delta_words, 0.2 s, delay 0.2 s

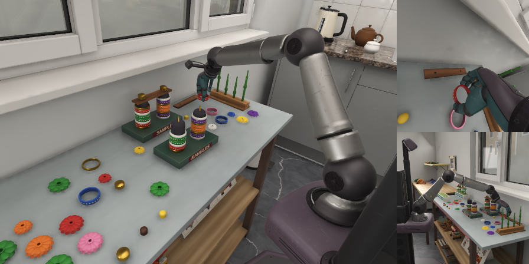R 52 466 1066, 0 100 1, -21 -1 98, 50, tips 15 13 125, 21 76 125, 4 79 126, -12 73 121, -28 73 109. Base. Camera 536, 4 53 85, 100 -8 0

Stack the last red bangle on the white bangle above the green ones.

R left 23 up 44 near 98 ccw 6 close 15t500504500i500497499m500499499r500499500l500501500
